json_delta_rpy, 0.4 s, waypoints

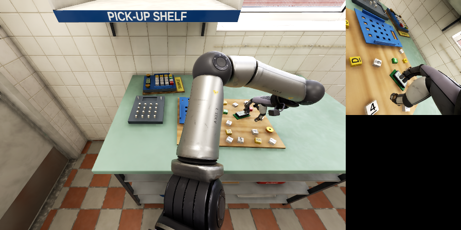R -67 -578 63, 0 0 -100, 69 -72 0, 39, tips 13 14 104, 20 65 105, 5 65 105, -9 34 56. Base. Head -67 45. Camera 81 -78 463, 28 -65 -70, -92 -39 0

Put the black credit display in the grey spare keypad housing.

{"arm": {"position": {"x": 17.2, "y": -27.9, "z": -2.8}, "rotation": {"roll": 0.1, "pitch": -0.1, "yaw": -3.3}, "thumb": {"thumb_x": -0.1, "thumb_y": 0.1, "thumb_z": 0.0}, "index": {"index_x": 0.0, "index_y": 0.2, "index_z": 0.0}, "middle": {"middle_x": 0.0, "middle_y": 0.1, "middle_z": -0.1}, "ring": {"ring_x": 0.5, "ring_y": 0.0, "ring_z": -0.2}}}
